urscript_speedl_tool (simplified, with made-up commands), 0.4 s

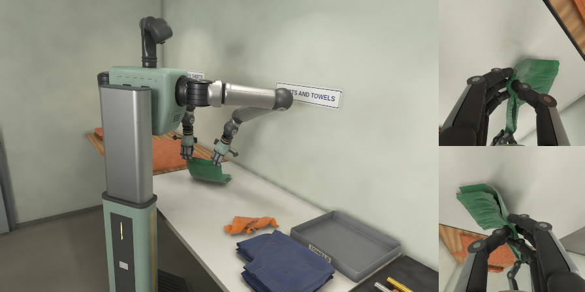R 12 562 1490, -28 93 25, -49 9 -87, 3, tips 0 -10 145, 23 2 145, 0 12 149, -23 -4 144. L -150 562 1553, 4 99 10, 35 -11 93, 3, tips 0 7 143, 23 -6 144, 0 -13 147, -23 -6 145. Base. Camera 722, 1 30 95, 100 -5 0

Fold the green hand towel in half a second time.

right: speedl(in_tool([-0.003, -0.001, 0.001, 0.00, 0.00, 0.00]), a=5)
right: rq_move(255)
right: set_thumb([0.000, 0.000, 0.000])
right: set_index([0.000, 0.000, 0.000])
right: set_middle([0.000, 0.000, 0.000])
right: set_ring([0.000, 0.000, 0.000])
left: speedl(in_tool([0.000, 0.000, 0.000, 0.00, 0.00, 0.00]), a=5)
left: rq_move(255)
left: set_thumb([0.000, 0.000, 0.000])
left: set_index([0.000, 0.000, 0.000])
left: set_middle([0.000, 0.000, 0.000])
left: set_ring([0.000, 0.000, 0.000])
set_base([0.000, 0.000, 0.000])
